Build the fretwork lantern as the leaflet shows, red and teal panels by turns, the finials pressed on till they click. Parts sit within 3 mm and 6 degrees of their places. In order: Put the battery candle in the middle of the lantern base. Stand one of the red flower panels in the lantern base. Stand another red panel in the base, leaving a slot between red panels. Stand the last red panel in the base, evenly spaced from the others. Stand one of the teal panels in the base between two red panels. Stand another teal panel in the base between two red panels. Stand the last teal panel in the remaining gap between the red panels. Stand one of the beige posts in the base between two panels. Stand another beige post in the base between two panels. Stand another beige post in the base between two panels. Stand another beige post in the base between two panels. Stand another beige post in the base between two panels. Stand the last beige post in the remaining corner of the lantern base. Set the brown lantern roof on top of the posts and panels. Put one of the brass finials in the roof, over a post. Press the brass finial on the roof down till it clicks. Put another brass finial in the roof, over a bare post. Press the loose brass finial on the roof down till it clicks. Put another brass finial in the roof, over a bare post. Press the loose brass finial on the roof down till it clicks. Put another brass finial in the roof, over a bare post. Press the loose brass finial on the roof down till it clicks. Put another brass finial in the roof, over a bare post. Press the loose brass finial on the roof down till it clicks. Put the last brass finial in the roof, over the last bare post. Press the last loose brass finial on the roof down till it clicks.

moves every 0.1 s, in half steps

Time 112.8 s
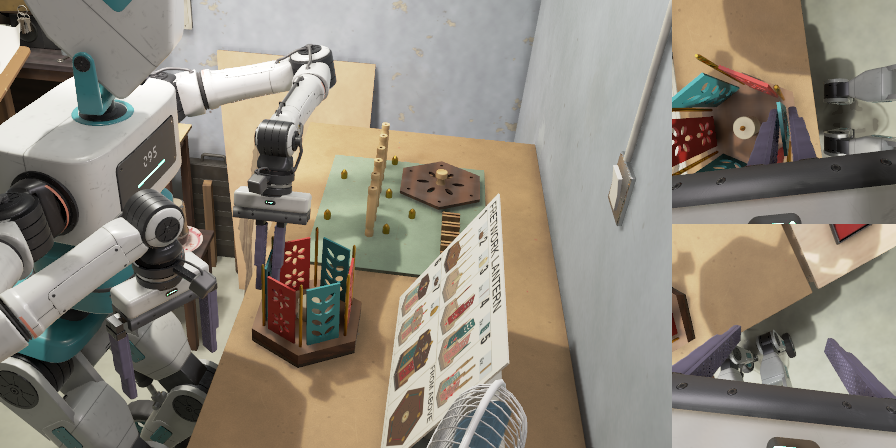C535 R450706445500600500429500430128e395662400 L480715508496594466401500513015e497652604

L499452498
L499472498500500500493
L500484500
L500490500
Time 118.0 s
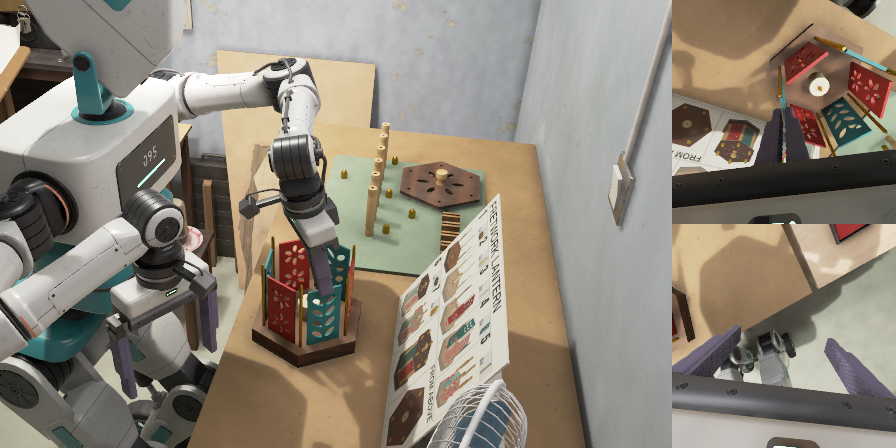C535 R450706445500600500429500430128e395661400 L506703491520598508462500592005e488643561

L500484500
L500484500e494486500
hold
hold
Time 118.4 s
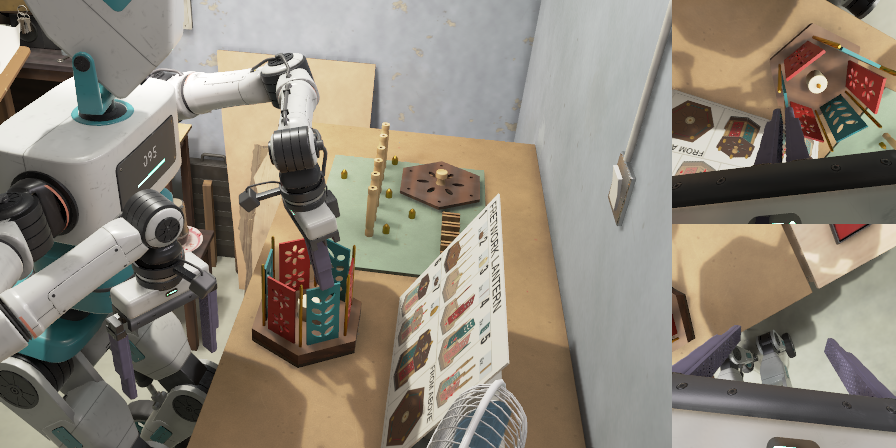C535 R450706445500600500429500430128e395662400 L506700491520598508462500592005e487640561

L500500500
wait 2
L500496500
L499490503500498500525
L500476511499484503500
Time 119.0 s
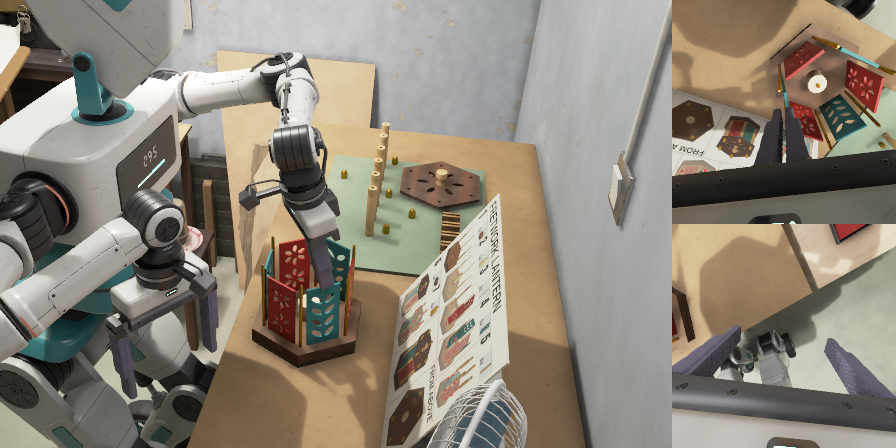C535 R450706445500600500429500430128e395662400 L506699492520598508461500592005e487640561

L502468521499466503500
L503474529497450503500
L502486533496440506500
L503492535496436506500e505492519
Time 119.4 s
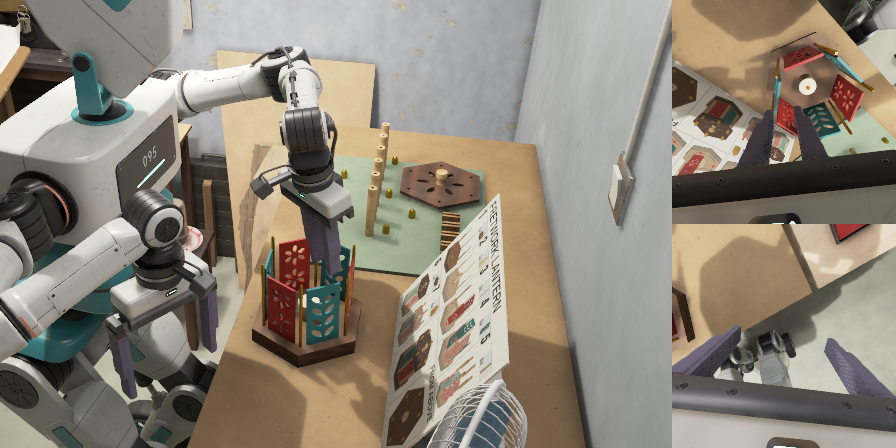C535 R450706445500600500429500430128e395662400 L506694496514598511437501578030e487638563

L500494534495436504500
L500494534495436504500
L503498535495436504500
L502500533494436502500
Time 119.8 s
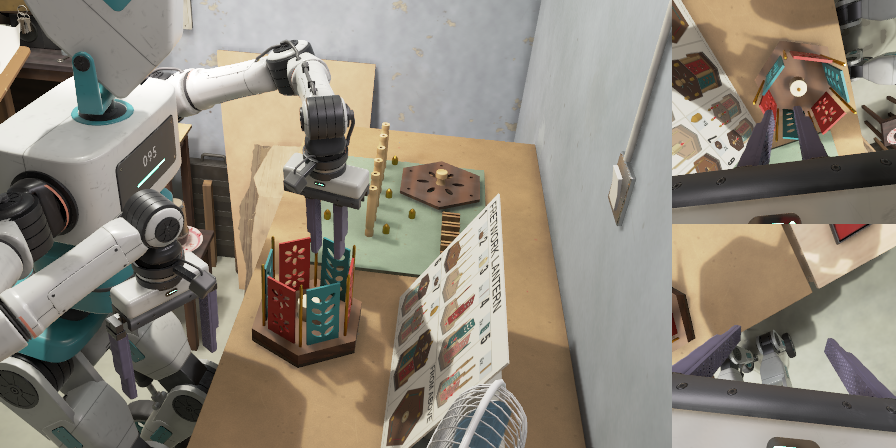C535 R450706445500600500429500430128e395662400 L507693505504599511406500533030e489637570

L502500533494436502500e508494542
L502500533494436502500e506492543
L504500533494436500500e506494545
L504500533495436498500e505494545
